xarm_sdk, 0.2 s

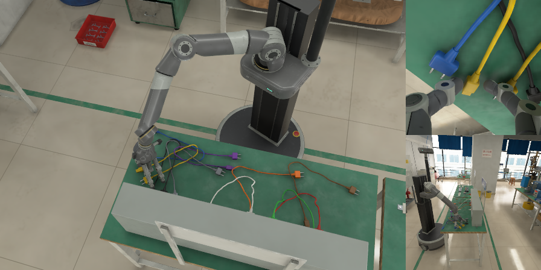R 750 -224 805, 30 -4 -95, 18 98 1, 32, tips 0 -29 176, 30 124 157, 0 27 178, -30 121 160. Base. Camera 1091 554 2471, -35 -35 -87, -64 77 -5
arm.set_servo_cartesian([749.9, -224.3, 805.2, 179.3, 17.3, 169.7])
arm.set_gripper_position(179)
arm.move_thumb(0.0, -28.7, 175.9)
arm.move_index(30.3, 124.2, 157.3)
arm.move_middle(0.0, 26.6, 177.7)
arm.move_ring(-30.3, 121.5, 159.9)
base.move(0.0, 0.0, 0.0)

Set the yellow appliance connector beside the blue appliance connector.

arm.set_servo_cartesian([749.7, -224.0, 804.1, 179.2, 17.3, 169.6])
arm.set_gripper_position(130)
arm.move_thumb(0.0, -24.2, 175.8)
arm.move_index(30.3, 124.7, 157.6)
arm.move_middle(0.0, 23.3, 177.7)
arm.move_ring(-30.3, 124.5, 156.9)
base.move(0.1, 0.0, 0.0)
